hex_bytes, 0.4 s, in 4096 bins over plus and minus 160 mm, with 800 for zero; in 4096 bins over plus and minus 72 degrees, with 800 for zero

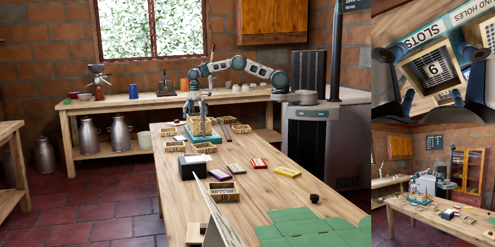R 45 438 2153, 0 100 0, -89 0 -46, 141, tips 0 -80 157, 79 0 158, 0 80 158, -79 0 158. Base. Camera 567, -1 22 97, 100 5 0

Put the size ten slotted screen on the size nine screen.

8B67D15677FE7FF7E71758008008008008008008007F480180C800801800800800
